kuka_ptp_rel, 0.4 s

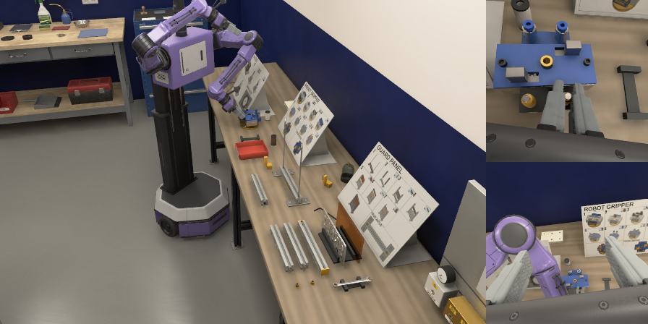R joints 130 39 101 116 87 69 17, 390 48 560, 47 67 -57, 82 -57 0, 94. L joints 102 2 50 116 30 108 124, 400 77 78, 53 43 -73, 62 -78 0, 12. Torso joints 814. Base. Camera 1742 -1557 1138, -53 65 -54, 78 63 -2

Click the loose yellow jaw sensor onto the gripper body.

R: PTP_REL {A1 -0.15, A2 -0.02, A3 -0.10, A4 -0.15, A5 0.00, A6 -0.08, A7 -0.17}
L: PTP_REL {A1 -0.65, A2 -0.15, A3 -0.39, A4 -0.63, A5 -0.31, A6 -0.35, A7 0.13}
L: GRIP(0.3)
